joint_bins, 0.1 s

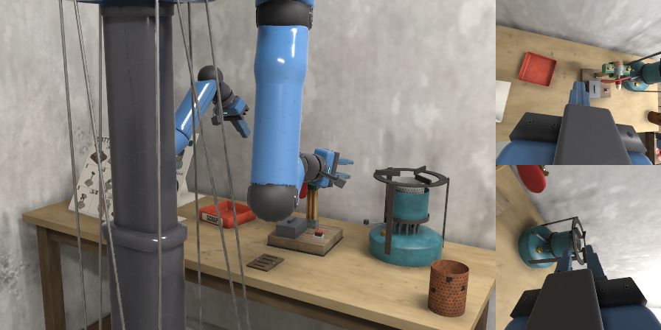R joints -21 -25 119 -67 -38 -17, 475 -198 288, 95 -24 -19, 17 -11 98, 29. L joints -2 4 129 9 -97 4, 529 166 344, 58 -18 -80, -8 -98 16, 0. Torso joints 845. Base. Camera -949 -783 666, 82 52 -24, 54 -84 0

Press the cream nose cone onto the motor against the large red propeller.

140 125 139 145 122 131 80 138 117 143 127 127 122 109 128 128 128 128
